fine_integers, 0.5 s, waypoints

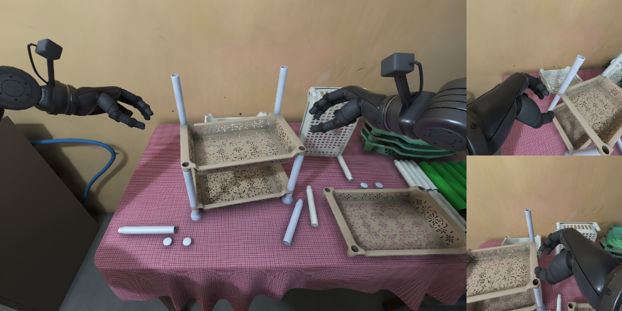R 564 -185 273, 34 60 -72, 94 -27 22, 34, tips 15 22 124, 24 71 125, 6 71 125, -10 40 66, -21 39 59. L 606 223 249, -1 -74 -67, -100 0 1, 34, tips 15 -23 124, 24 -71 125, 7 -71 126, -10 -40 66, -21 -39 59. Base. Head 0 31. Camera 170 0 514, 75 0 -66, 0 -100 0
56407,-18537,27251,-20748,-17090,-10103,3414,1472,2205,12393,2378,7102,12503,606,7136,12502,-969,4036,6600,-2092,3936,5931,60580,22274,24921,17247,-17234,7593,3367,1531,-2257,12444,2365,-7119,12517,672,-7129,12561,-959,-4041,6605,-2125,-3923,5940,0,0,0,9,5493

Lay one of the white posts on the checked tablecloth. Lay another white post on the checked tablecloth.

68724,-15759,29094,-20580,-9642,-13883,3428,1481,2188,12395,2382,7152,12578,603,7093,12499,-971,4036,6600,-2068,3938,5944,65735,17880,29157,14844,-14933,9941,3392,1547,-2321,12447,2368,-7170,12520,670,-7136,12558,-961,-4044,6621,-2096,-3909,5948,-4,7,2,8,5497
